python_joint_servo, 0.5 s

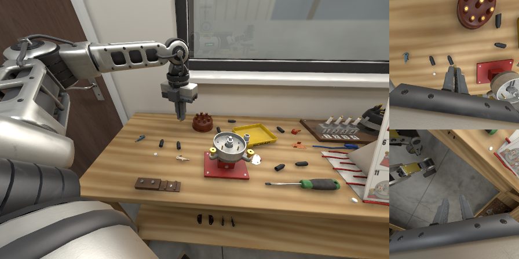R joints 132 73 -109 123 -69 101 -28, 329 -300 187, 0 0 -100, 98 -21 0, 26. L joints 119 63 -111 102 -76 92 46, 427 320 142, 0 0 -100, 16 -99 0, 5. Torso joints 376. Base. Head 34 38. Camera 112 48 402, 65 44 -61, 56 -83 0
right.servo_j([2.295, 1.275, -1.908, 2.140, -1.207, 1.766, -0.497])
right.gripper.move(0.026)
left.servo_j([2.077, 1.101, -1.944, 1.787, -1.334, 1.603, 0.809])
left.gripper.move(0.005)
torso.move(0.376)
base.move(0.000, 0.000, 0.000)
head.move(0.592, 0.662)

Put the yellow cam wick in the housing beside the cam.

right.servo_j([2.293, 1.278, -1.909, 2.142, -1.209, 1.763, -0.498])
left.servo_j([2.094, 0.772, -1.922, 1.775, -1.200, 1.522, 1.345])
left.gripper.move(0.000)
torso.move(0.377)
